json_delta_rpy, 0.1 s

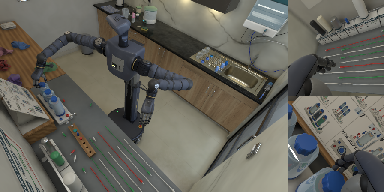R 536 -473 1061, -1 0 -100, 98 21 -1, 57, tips 15 11 124, 24 83 126, 6 83 126, -10 40 65, -21 39 58. L 359 429 1211, 0 0 -100, -94 -34 0, 96, tips 15 12 123, 21 -106 124, 4 -106 125, -13 -107 122, -28 -104 102. Base. Camera 915 701 2079, -60 -31 -74, -56 82 11

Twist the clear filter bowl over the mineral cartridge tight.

{"right": {"position": {"x": -0.2, "y": -0.7, "z": 0.5}, "rotation": {"roll": 0.1, "pitch": 0.0, "yaw": 8.1}}}
